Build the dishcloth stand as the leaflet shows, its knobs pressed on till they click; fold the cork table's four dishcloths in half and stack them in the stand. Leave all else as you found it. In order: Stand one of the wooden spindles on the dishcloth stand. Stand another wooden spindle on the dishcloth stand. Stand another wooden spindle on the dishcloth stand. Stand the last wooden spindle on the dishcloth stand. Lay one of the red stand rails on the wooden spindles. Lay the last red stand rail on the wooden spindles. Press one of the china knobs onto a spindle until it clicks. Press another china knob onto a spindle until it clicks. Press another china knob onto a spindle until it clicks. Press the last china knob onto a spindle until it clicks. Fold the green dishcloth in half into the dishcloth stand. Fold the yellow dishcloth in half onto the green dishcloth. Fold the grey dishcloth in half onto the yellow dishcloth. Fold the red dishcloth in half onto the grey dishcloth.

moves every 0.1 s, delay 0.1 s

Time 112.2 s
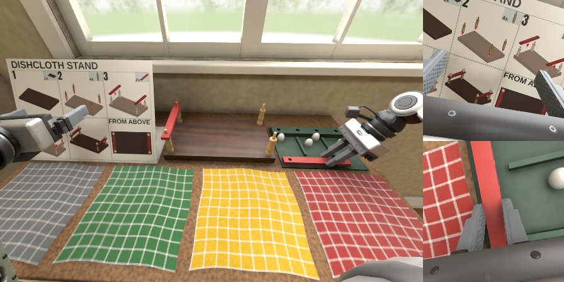C543 R587599333450587502503500600022e624537262 L414550325486521597599500514110e425601236 E482542

R500490500
R500490500
R499492500
R499495500e500503497
R500496500e500504498
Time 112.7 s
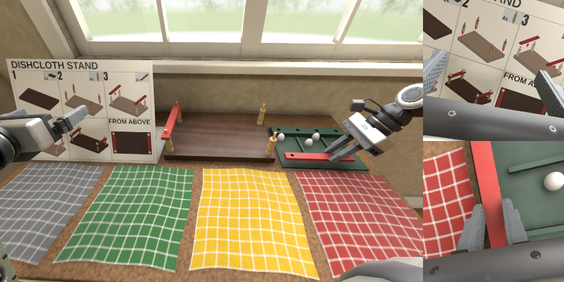C543 R587594333450587502503500600022e624537261 L414550325486521597599500514110e425601236 E482542

hold
hold
hold
R500496500500501500500
R500490501500503500500
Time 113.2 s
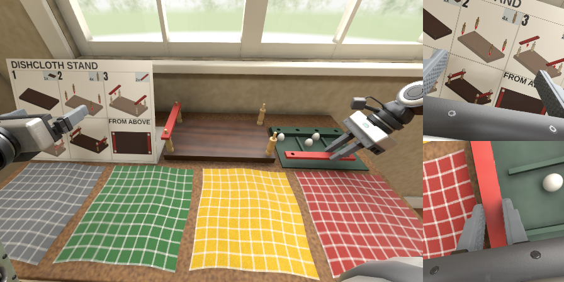C543 R587593333450587502504500600022e624538261 L414550325486521597599500514110e425601236 E482542

R500484501500504500500
R500480501500504500500
R500474502500505500500
R499469503500507500500
R499465503500508500500
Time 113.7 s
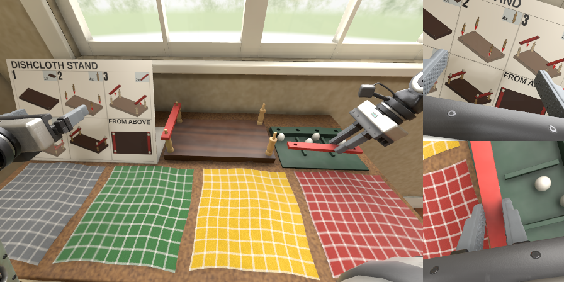C543 R587582334451587506512500599022e624538259 L414550325486521597599500514110e425601236 E482542

R498465503500509500500
R494477505500512500500
R490491507500514500500
R488498507500514501500
R487499507500515501500
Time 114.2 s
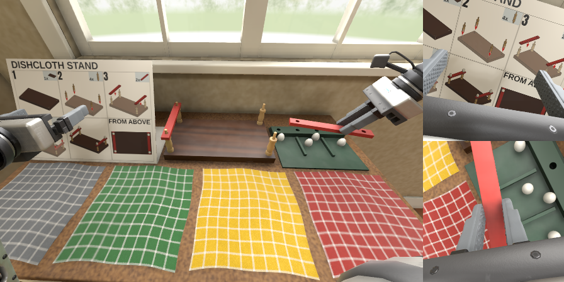C543 R583570336454587517534500594022e624538258 L414550325486521597599500514110e425601236 E482542

R487499507500515500500
R488499507500514500500e500502500
R488499507501514500500e499503503
R488499507500515500500
R488499507500515500500
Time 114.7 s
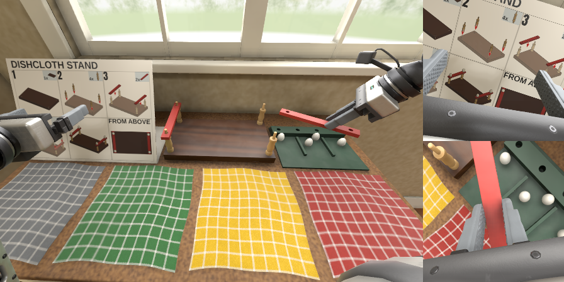C543 R576569340460587530559499581022e624538259 L414550325486521597599500514110e424601236 E482542

R488499507500515500500
R488499507500514500500
R488499507500514500500
R488499507500515501500
R488499507501515501500
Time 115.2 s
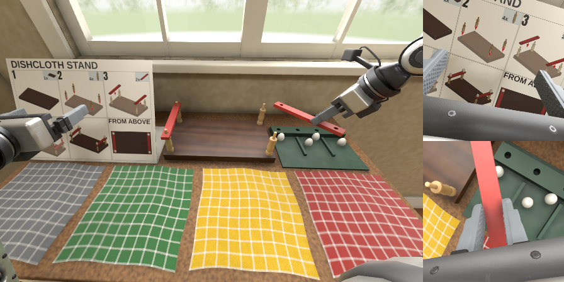C543 R570569344470587539579500561022e624536263 L414550325486521597599500514110e424601236 E482542

R489499506501515500500
R489499506500515500500
R489499506500515500500
R487499506500514500500
R482499506500514500500
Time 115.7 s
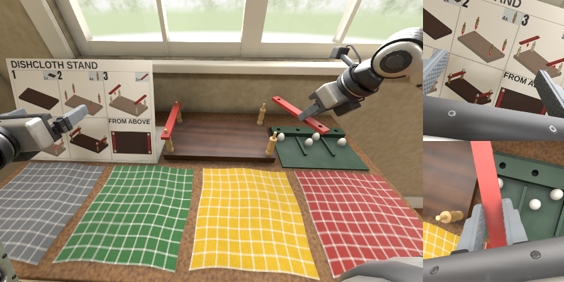C543 R563568348482586547593499536022e621533271 L414550325486521597599500514110e424601236 E482542

R477500505500515500500
R474501505500515500500
R474501505500514500500
R476501505500513500500e482488529
R479501504500512501500
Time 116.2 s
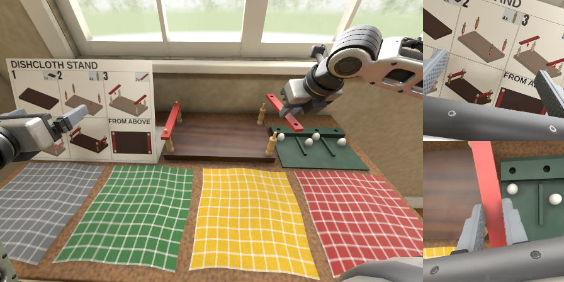C543 R550568351496586550600499509022e613528288 L414550325486521597599500514110e424601236 E482542

R485503503500509501500
R490507502500505500500
R495509501500502500500
R499509500
R500506499
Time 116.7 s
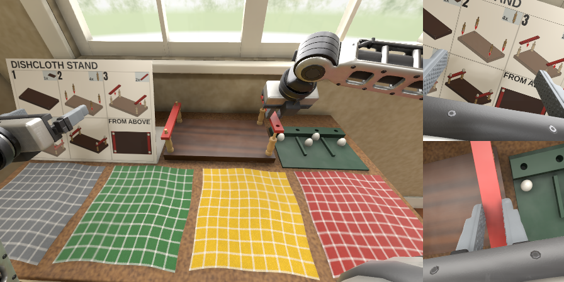C543 R544572352502586550600500497022e609527293 L414550325486521597599500514110e425601236 E482542

hold
hold
hold
R500501501499501500500
R500503501
R500503500
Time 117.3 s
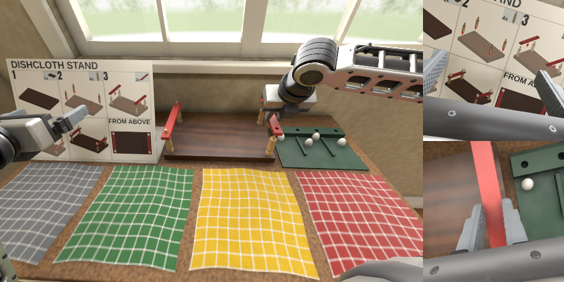C543 R544573352502587550600500497022e608527294 L414550325486521597599500514110e425601236 E482542

R500503500
R500503500
R500502500
R500502500
R500502500
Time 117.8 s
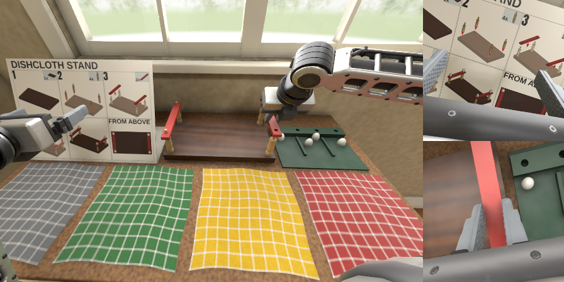C543 R544575352502587549600500497022e608528294 L414550325486521597599500514110e425601236 E482542

hold
hold
R500502500
R500503500
R500505500
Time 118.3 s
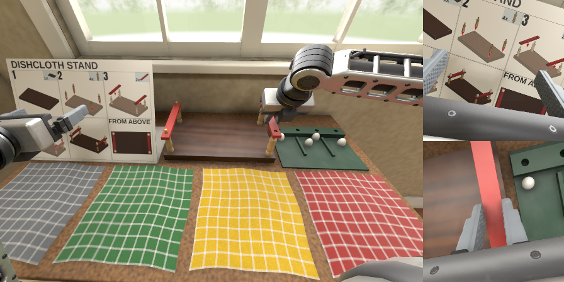C543 R544576352502587549600500497022e608528294 L414550325486521597599500514110e425601236 E482542

R500505500
R500505500
R500505500
R500505500
R500505500
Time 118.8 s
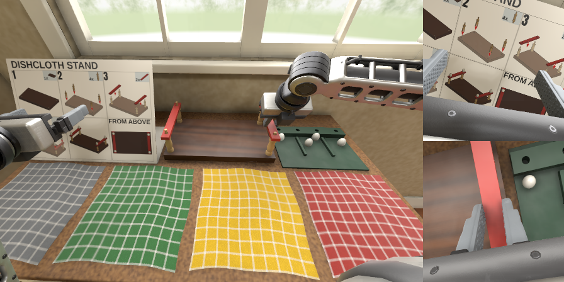C543 R544579352502587549600500497022e608529294 L414550325486521597599500514110e425601236 E482542

R500504500
R500503500
hold
R500503500
hold
